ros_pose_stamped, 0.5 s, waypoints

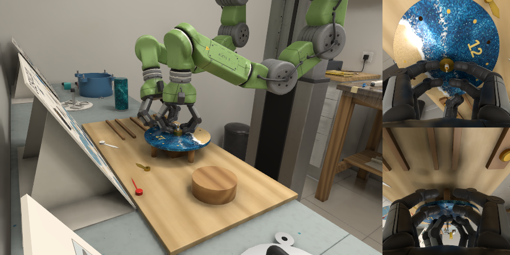R 484 -17 56, 1 43 -90, -100 2 0, 23, tips 18 -20 131, 18 19 130, -18 20 131, -18 -19 131. L 475 66 65, 0 0 -100, 86 -51 0, 22, tips 18 20 131, 18 -18 131, -18 -13 129, -18 13 129. Base. Camera 851 661 340, -54 -76 -35, -83 56 6
right_pose: {position: {x: 0.4841, y: -0.0165, z: 0.0564}, orientation: {x: -0.683, y: 0.697, z: 0.152, w: 0.156}}
right_gripper: {position: 0.0230}
right_thumb: {thumb_x: 0.0184, thumb_y: -0.0195, thumb_z: 0.1311}
right_index: {index_x: 0.0184, index_y: 0.0195, index_z: 0.1305}
right_middle: {middle_x: -0.0184, middle_y: 0.0195, middle_z: 0.1306}
right_ring: {ring_x: -0.0184, ring_y: -0.0195, ring_z: 0.1307}
left_pose: {position: {x: 0.4750, y: 0.0663, z: 0.0646}, orientation: {x: 0.869, y: 0.495, z: 0.001, w: 0.002}}
left_gripper: {position: 0.0220}
left_thumb: {thumb_x: 0.0181, thumb_y: 0.0195, thumb_z: 0.1308}
left_index: {index_x: 0.0184, index_y: -0.0184, index_z: 0.1310}
left_middle: {middle_x: -0.0184, middle_y: -0.0131, middle_z: 0.1289}
left_ring: {ring_x: -0.0184, ring_y: 0.0130, ring_z: 0.1291}
base: {forward: 0.0000, left: 0.0000, turn_left: 0.000}

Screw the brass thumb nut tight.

right_pose: {position: {x: 0.4835, y: -0.0164, z: 0.0532}, orientation: {x: -0.683, y: 0.697, z: 0.152, w: 0.154}}
right_gripper: {position: 0.0231}
right_thumb: {thumb_x: 0.0184, thumb_y: -0.0196, thumb_z: 0.1311}
right_index: {index_x: 0.0184, index_y: 0.0199, index_z: 0.1306}
right_middle: {middle_x: -0.0184, middle_y: 0.0215, middle_z: 0.1325}
right_ring: {ring_x: -0.0184, ring_y: -0.0205, ring_z: 0.1307}
left_pose: {position: {x: 0.4675, y: 0.0746, z: 0.0637}, orientation: {x: 0.982, y: 0.191, z: 0.001, w: 0.002}}
left_gripper: {position: 0.0063}
left_thumb: {thumb_x: 0.0181, thumb_y: 0.0146, thumb_z: 0.1288}
left_index: {index_x: 0.0184, index_y: -0.0092, index_z: 0.1269}
left_middle: {middle_x: -0.0184, middle_y: -0.0098, middle_z: 0.1272}
left_ring: {ring_x: -0.0184, ring_y: 0.0098, ring_z: 0.1276}
base: {forward: -0.0001, left: 0.0000, turn_left: 0.000}
